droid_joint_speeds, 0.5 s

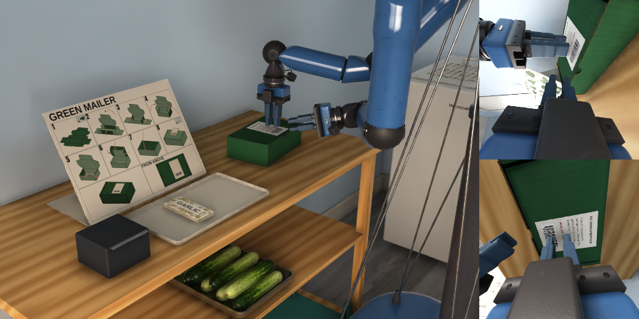R joints -29 31 70 0 -101 -69, 549 42 97, 0 0 -100, 99 13 0, 18. L joints -54 -4 90 -77 -81 -2, 461 57 113, 86 46 -23, -24 -3 -97, 14. Torso joints 726. Base. Camera -524 1486 731, 59 -70 -39, -77 -64 0

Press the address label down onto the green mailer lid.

[0.00, -0.03, -0.05, 0.00, 0.08, 0.00, 0.80, 0.00, 0.00, 0.00, 0.00, 0.00, 0.00, 0.85, 0.000, 0.000, 0.000, 0.000]
